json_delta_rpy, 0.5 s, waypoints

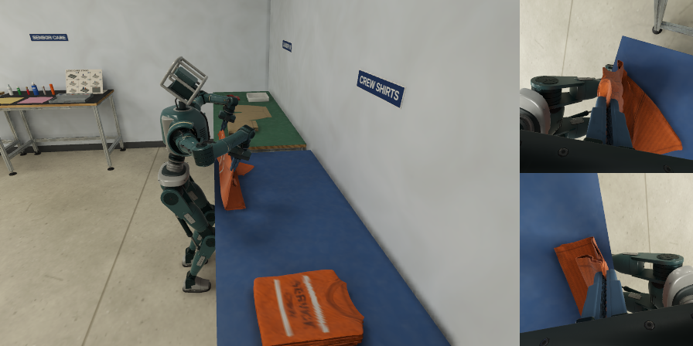R 284 -301 1043, -37 -3 -93, -93 -6 37, 3. L 244 322 1033, -37 -3 -93, 93 5 -37, 4. Base. Camera 236 -1674 1756, 12 87 -47, 99 -13 1

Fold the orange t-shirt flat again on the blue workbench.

{"right": {"position": {"x": -8.8, "y": 0.4, "z": 24.8}, "rotation": {"roll": -0.1, "pitch": 1.2, "yaw": 0.3}, "grip": 0.01}, "left": {"position": {"x": -14.1, "y": 0.1, "z": 21.7}, "rotation": {"roll": 0.2, "pitch": 1.1, "yaw": 0.1}, "grip": 0.01}}
